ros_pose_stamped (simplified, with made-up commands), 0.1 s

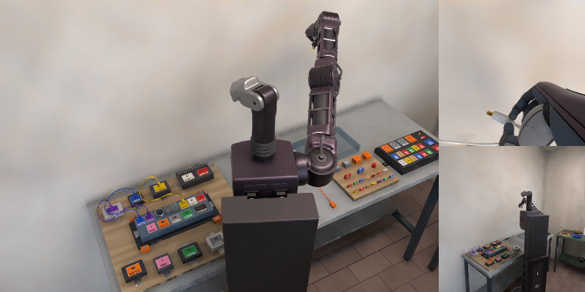R 729 -281 534, 35 -38 -86, 81 58 7, 1, tips 15 29 91, 15 47 92, 6 38 53, -9 35 47, -18 35 43. Base. Camera -766 87 1311, 76 3 -65, -1 -100 -6
pose: {position: {x: 0.7291, y: -0.2811, z: 0.5341}, orientation: {x: 0.448, y: 0.854, z: -0.090, w: 0.250}}
gripper: {position: 0.0009}
thumb: {thumb_x: 0.0148, thumb_y: 0.0288, thumb_z: 0.0908}
index: {index_x: 0.0153, index_y: 0.0471, index_z: 0.0923}
middle: {middle_x: 0.0057, middle_y: 0.0376, middle_z: 0.0529}
ring: {ring_x: -0.0088, ring_y: 0.0350, ring_z: 0.0473}
little: {little_x: -0.0182, little_y: 0.0347, little_z: 0.0426}
base: {forward: 0.0000, left: 0.0000, turn_left: 0.000}

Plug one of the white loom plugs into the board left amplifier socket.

pose: {position: {x: 0.7288, y: -0.2813, z: 0.5339}, orientation: {x: 0.448, y: 0.854, z: -0.090, w: 0.249}}
gripper: {position: 0.0000}
thumb: {thumb_x: 0.0164, thumb_y: 0.0416, thumb_z: 0.0845}
index: {index_x: 0.0183, index_y: 0.0350, index_z: 0.0843}
ring: {ring_x: -0.0089, ring_y: 0.0352, ring_z: 0.0472}
little: {little_x: -0.0179, little_y: 0.0347, little_z: 0.0424}
base: {forward: -0.0001, left: -0.0002, turn_left: 0.000}
